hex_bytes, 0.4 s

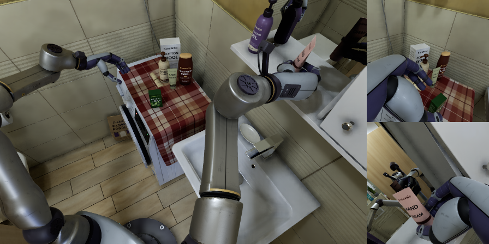R 305 353 410, 38 31 87, 92 1 -40, 21, tips 18 32 137, 24 69 138, 5 70 138, -13 68 133. L -251 599 630, 68 71 -20, -28 0 -96, 56, tips 16 -15 137, 26 -87 138, 5 -88 138, -15 -88 134. Camera 863, 1 84 55, 100 -1 0

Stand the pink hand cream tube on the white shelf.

77499695C5718088DFF0A800800800800800800800800800800800800800800800800800800783800800800800800800800800800800800800
